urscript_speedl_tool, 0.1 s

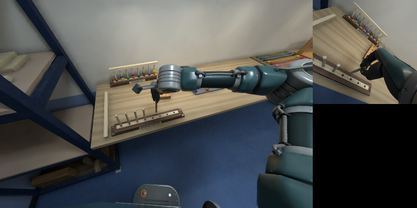R -1 387 363, 1 100 2, -29 -1 96, 2, tips 15 38 124, 24 53 126, 6 55 125, -10 41 59, -22 41 54. Base. Camera 1418, 0 76 65, 100 0 0

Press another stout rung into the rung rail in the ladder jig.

speedl(in_tool([0.032, -0.098, 0.001, 0.00, 0.00, 0.00]), a=5)
rq_move(255)
set_thumb([0.000, 0.000, 0.000])
set_index([0.000, 0.000, 0.000])
set_middle([0.000, 0.000, 0.000])
set_ring([0.000, 0.000, 0.000])
set_little([0.000, 0.000, 0.000])
set_base([0.000, 0.000, 0.00])
